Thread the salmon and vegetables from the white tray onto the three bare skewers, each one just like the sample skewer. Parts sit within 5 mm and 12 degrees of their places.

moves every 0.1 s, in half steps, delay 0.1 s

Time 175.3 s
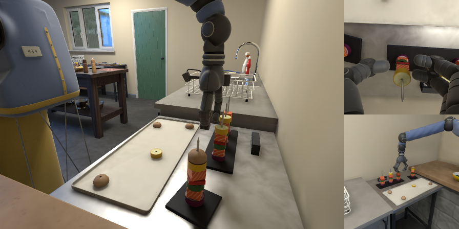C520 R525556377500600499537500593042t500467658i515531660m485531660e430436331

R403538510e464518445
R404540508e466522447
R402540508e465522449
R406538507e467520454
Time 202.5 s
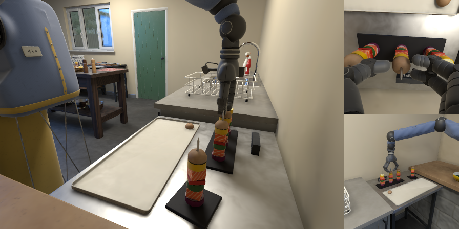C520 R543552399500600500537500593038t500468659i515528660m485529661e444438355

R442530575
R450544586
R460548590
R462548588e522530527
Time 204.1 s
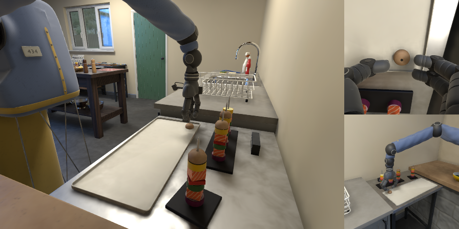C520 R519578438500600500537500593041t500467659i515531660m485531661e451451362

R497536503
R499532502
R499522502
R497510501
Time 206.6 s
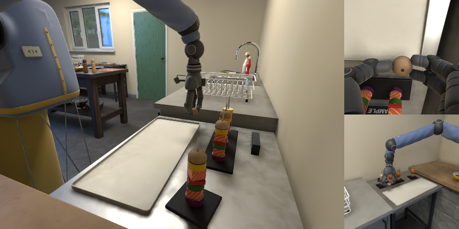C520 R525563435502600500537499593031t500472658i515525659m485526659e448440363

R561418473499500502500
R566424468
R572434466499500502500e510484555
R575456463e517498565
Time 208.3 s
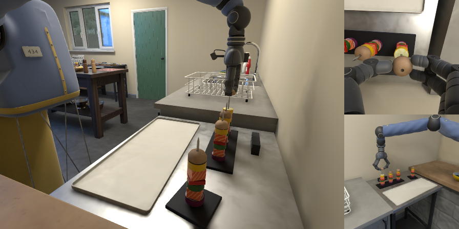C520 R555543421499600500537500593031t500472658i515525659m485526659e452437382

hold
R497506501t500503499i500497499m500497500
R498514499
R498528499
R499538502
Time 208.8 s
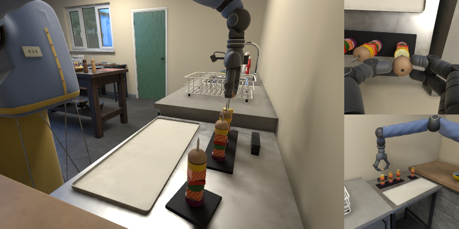C520 R555545420499600500537500593030t500472658i515525659m485526660e452438382

R499542504t500503499i500498500m500496499
R497542503
R497536501
R497524501
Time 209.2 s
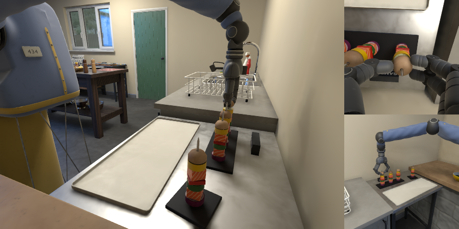C520 R555555421499600500537500593028t500474657i515524660m485525660e454445380

R497510501
Rt500502500
hold
hold
Rt500501500i500499499m500498499
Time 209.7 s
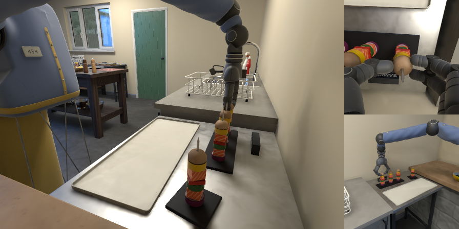C520 R555557420499600500537500593028t500474657i515524660m485525660e454446380

Rt500500499i500499500m500499500
R497498503t500498500i500502500m500502500
R497494503t500497500i500503500m500503500
R495482502t500496501i500504500m500504500
R489468507t500492502i500508500m500508500e497482508
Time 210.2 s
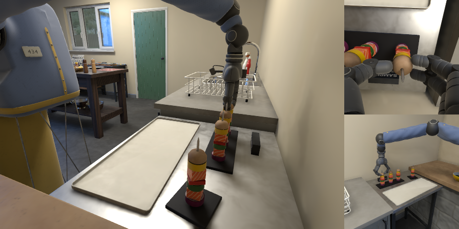C520 R555556420499600500537500593033t500472657i515526660m485528661e454446380

R467460516t500490508i500516513m500515512
R444458525t500481518i500520518m500519517
R426454529i500515514
R418446534i500508507m500508507
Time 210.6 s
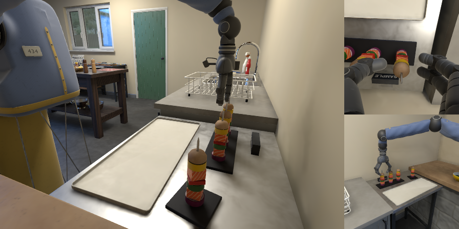C520 R545547425500600500537500593073t500453673i515548676m485548676e449436372

R420444535t500495503i500503502e472454471
R427444533t500497501e469436491
R443456529t500500499e474446501
R462468518t500500499
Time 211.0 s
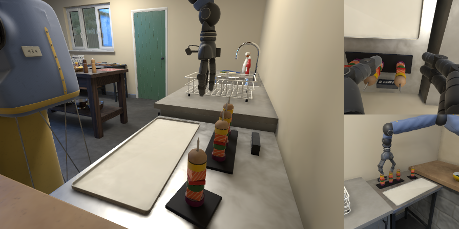C520 R529536431501600499537500593080t500448677i515550678m485551678e442423367

R480486510t500500499
Rt500499501
Rt500500501
hold
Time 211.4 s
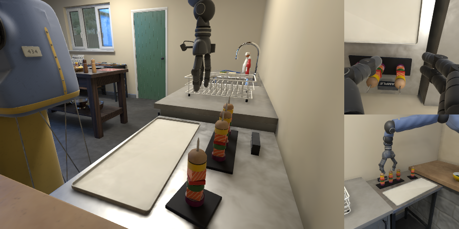C520 R527535431500600500537500593080t500448676i515550678m485551679e441422366

hold
hold
R499496504
R499494504
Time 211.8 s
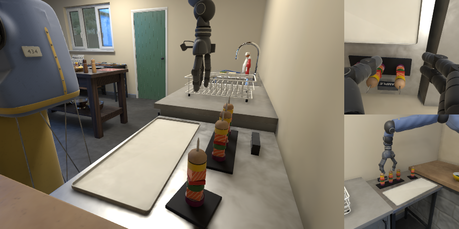C520 R527535431499600500537500593080t500448677i515550678m485551679e441422366

hold
hold
R497498501
hold
hold
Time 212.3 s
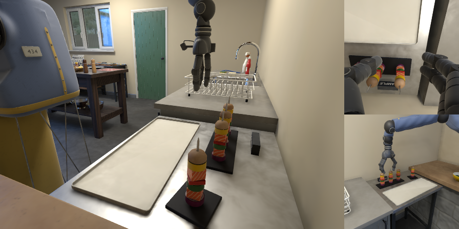C520 R527534431499600500537500593080t500448677i515550678m485551679e441421367

hold
hold
hold
hold
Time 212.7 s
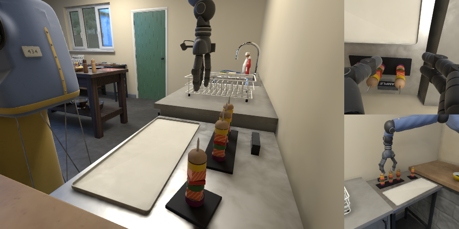C520 R527534431499600500537500593080t500448677i515550678m485551679e441421367

hold
hold
hold
hold
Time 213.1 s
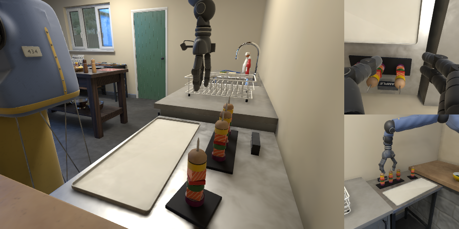C520 R527534431499600500537500593080t500448677i515550678m485551679e441421367

done
